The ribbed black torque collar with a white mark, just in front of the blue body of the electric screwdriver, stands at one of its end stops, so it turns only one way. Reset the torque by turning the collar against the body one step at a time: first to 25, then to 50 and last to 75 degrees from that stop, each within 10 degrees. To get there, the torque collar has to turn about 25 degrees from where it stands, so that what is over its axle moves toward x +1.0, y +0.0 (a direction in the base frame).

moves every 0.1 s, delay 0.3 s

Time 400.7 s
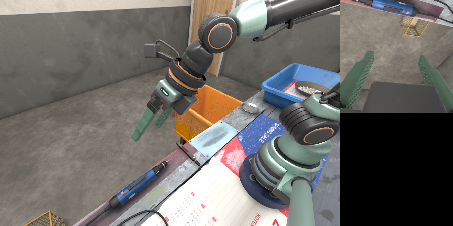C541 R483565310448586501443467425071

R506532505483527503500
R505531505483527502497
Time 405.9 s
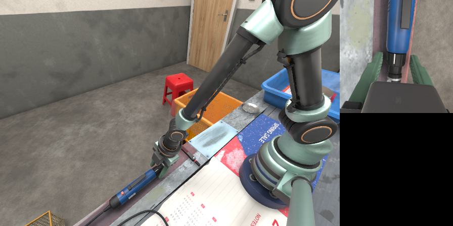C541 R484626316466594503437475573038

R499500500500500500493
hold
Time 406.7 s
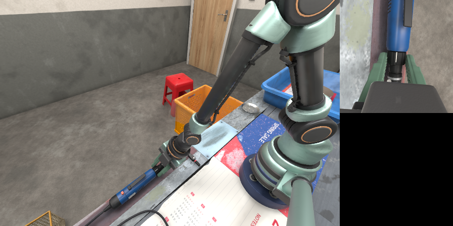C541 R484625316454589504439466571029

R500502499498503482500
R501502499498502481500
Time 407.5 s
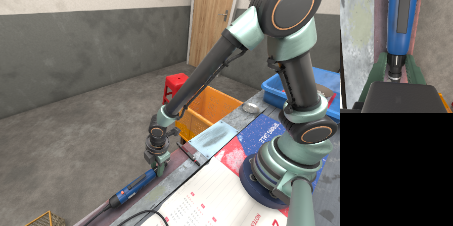C541 R484626316495600500435496576029

hold
hold
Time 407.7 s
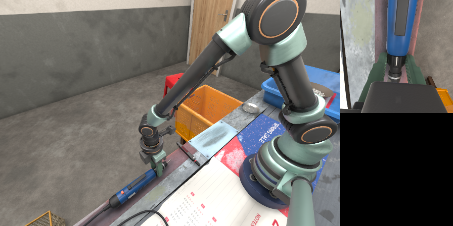C541 R484626316504600500435503576042

hold
hold
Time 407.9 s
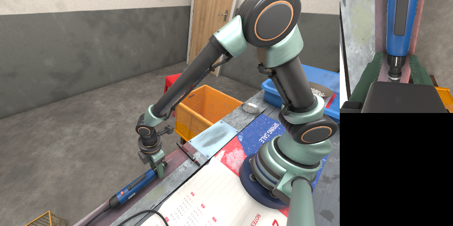C541 R484626316505600500435503576043

hold
R500500501501500510500
R499500501502500520500
R498500500502498525500
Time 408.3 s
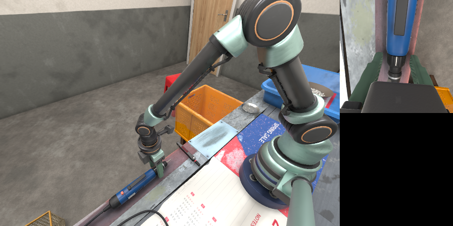C541 R484626316505600500435503576043

R498500500503497527495
R499499500503497524500
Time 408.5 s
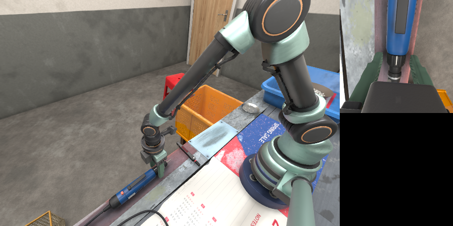C541 R484626316495600500435496576043

R499498500503497519493
R498499500502498511500
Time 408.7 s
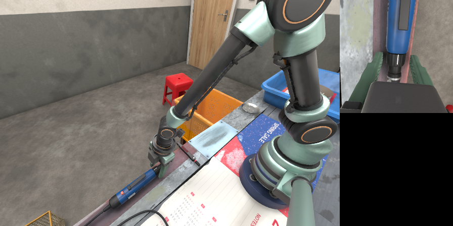C541 R484626316476597502436482575043

R499500500501499503493
R499500500500500500500
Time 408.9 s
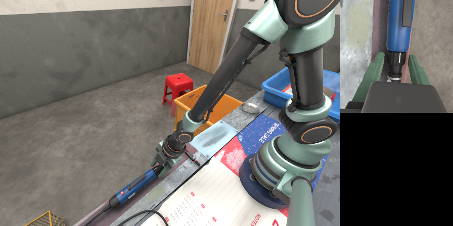C541 R484625316457590503439468572031

hold
R500501500500501498500
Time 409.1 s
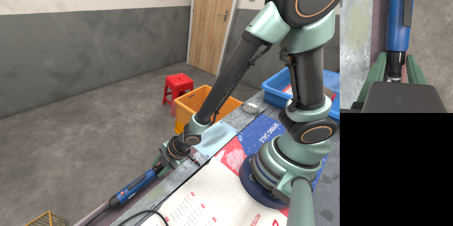C541 R483625316454589504439465572029

R500502500499501495493
R500503500498502489500
R500504500498503485500
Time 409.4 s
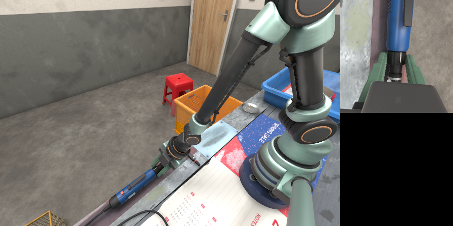C541 R483625316454589504439466572029

R501503499498503483500
R502502498498502482500
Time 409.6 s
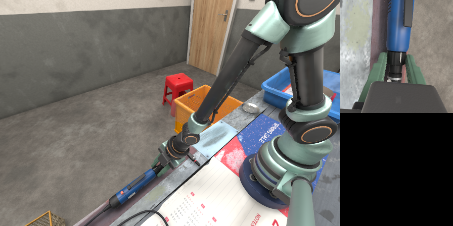C541 R483626316457590503439468572029

R502503498498501481500
R502503498498501482500
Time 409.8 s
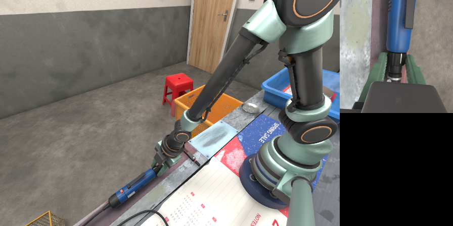C541 R483626316467594503437476574029

R501502499499501485500
R500501500499501489514
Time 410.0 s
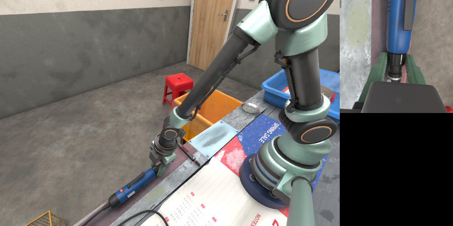C541 R484626316480598502436486575028

R500500500500500494500
R500499500500500498500
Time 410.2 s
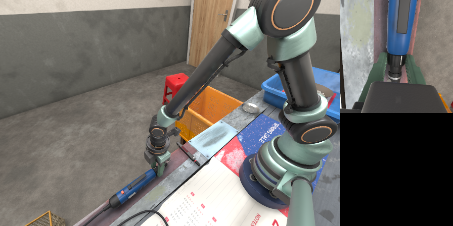C541 R484626316494600500435496576029

R500499500
hold
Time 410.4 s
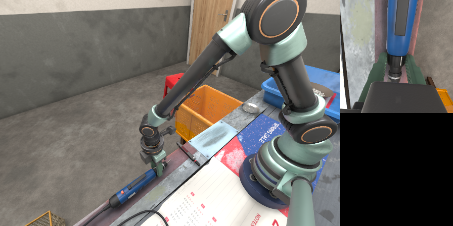C541 R484626316503600500435502576029

hold
hold
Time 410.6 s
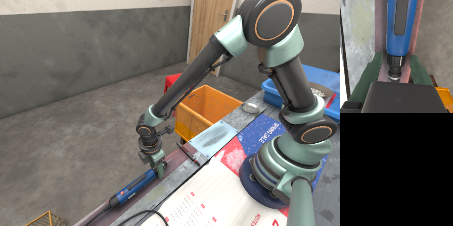C541 R484626316504600500435503576043

hold
R500487500500500504508
R501474500501499510519
R506466500501498515500
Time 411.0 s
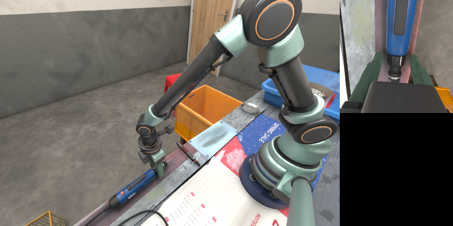C541 R484626316504600500435503576043

R511462499502498518527
R516461499502498520500
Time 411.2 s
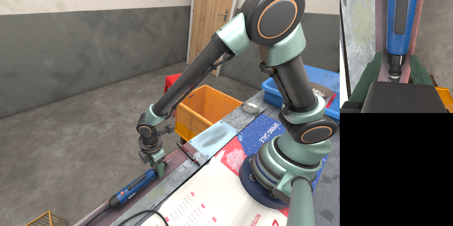C541 R484622316500600500435500576043

R519464498502498519504
R518471498502499516500
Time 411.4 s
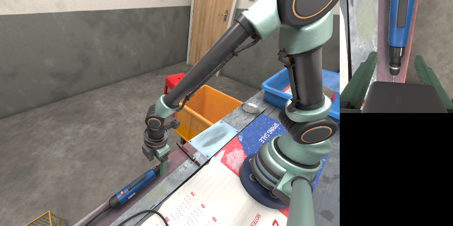C541 R485616316491600501434493575062

R514479499501499511500
R508489499501499506500
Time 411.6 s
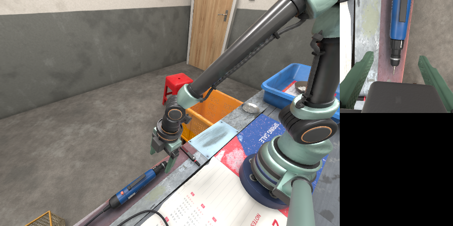C541 R490606315472596502436479574075

hold
R500500500
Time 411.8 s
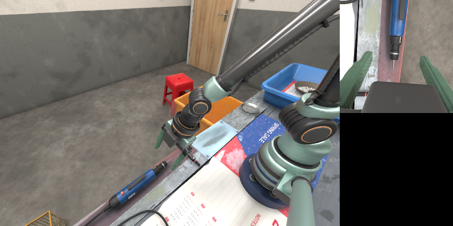C541 R493601315463593503437473573075

hold
hold
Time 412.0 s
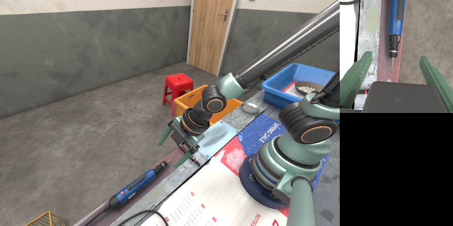C541 R495598315458591503438469572075

hold
hold
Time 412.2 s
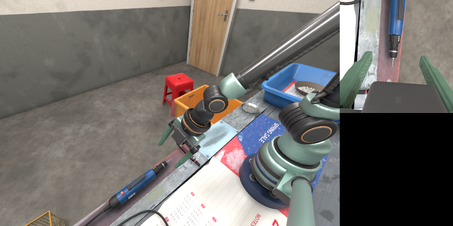C541 R495598315458591503438469572075

hold
hold
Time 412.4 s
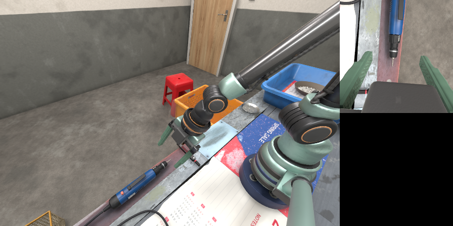C541 R495598315458591503438469572075

hold
hold
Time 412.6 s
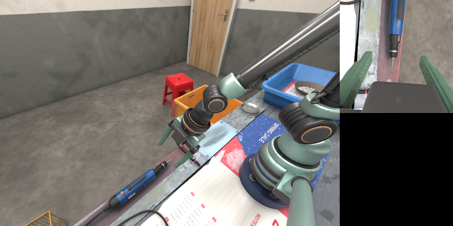C541 R495598315458591503438469572075

hold
hold
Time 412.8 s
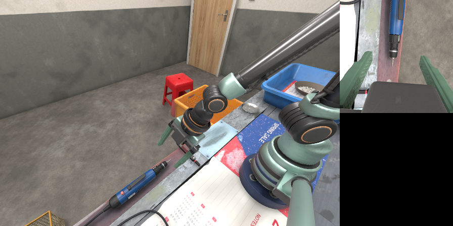C541 R495598315458591503438469572075

hold
hold
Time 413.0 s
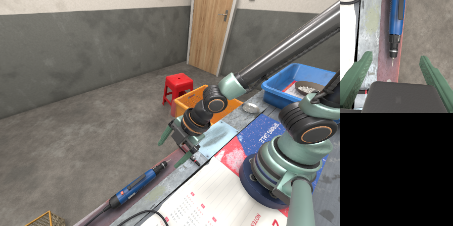C541 R495598315458591503438469572075

done
